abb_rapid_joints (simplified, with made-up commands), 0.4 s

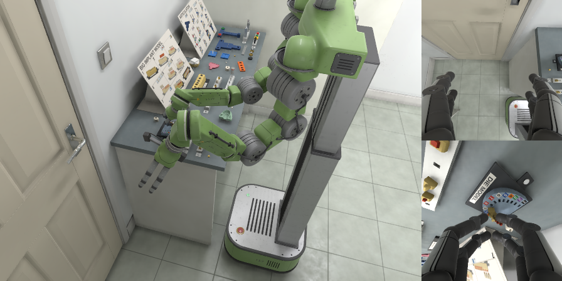R joints -33 13 31 57 114 114 131, 576 -22 61, 34 -35 -87, 75 66 3, 12, tips 19 -13 146, 18 15 146, -18 8 146, -18 -9 145. L joints 47 -11 74 77 128 165 163, 443 460 298, 46 0 -89, 0 -100 0, 126, tips 18 74 147, 18 -74 147, -18 -74 147, -18 74 147. Torso joints 737. Base. Camera 134 1037 1085, 16 -68 -71, -97 -26 3
T_ROB_R: MoveAbsJ [-32.7,12.6,30.9,56.8,113.5,114.2,130.9], v10, fine, tool0;
T_ROB_R: g_MoveTo 12.0;
T_ROB_R: Set_thumb [18.6,-13.1,145.7];
T_ROB_R: Set_index [18.4,15.0,145.8];
T_ROB_R: Set_middle [-18.4,8.1,145.6];
T_ROB_R: Set_ring [-18.4,-9.3,145.2];
T_ROB_L: MoveAbsJ [46.9,-11.2,73.7,77.2,127.6,164.7,162.6], v10, fine, tool0;
T_ROB_L: g_MoveTo 126.1;
T_ROB_L: Set_thumb [18.4,74.0,146.6];
T_ROB_L: Set_index [18.4,-74.1,146.5];
T_ROB_L: Set_middle [-18.4,-74.1,146.5];
T_ROB_L: Set_ring [-18.4,74.1,146.5];
Set_torso [737.3];
Set_base [0.0,0.0,0.0];

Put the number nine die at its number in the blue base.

T_ROB_R: MoveAbsJ [-32.9,13.5,31.0,55.7,112.4,115.2,130.6], v20, fine, tool0;
T_ROB_R: g_MoveTo 9.4;
T_ROB_R: Set_thumb [18.6,-10.6,147.0];
T_ROB_R: Set_index [18.4,13.0,146.9];
T_ROB_R: Set_middle [-18.4,8.9,146.8];
T_ROB_R: Set_ring [-18.4,-10.9,146.5];
T_ROB_L: MoveAbsJ [46.9,-11.1,73.6,77.2,127.7,164.6,162.7], v10, fine, tool0;
Set_base [0.0,0.1,0.0];
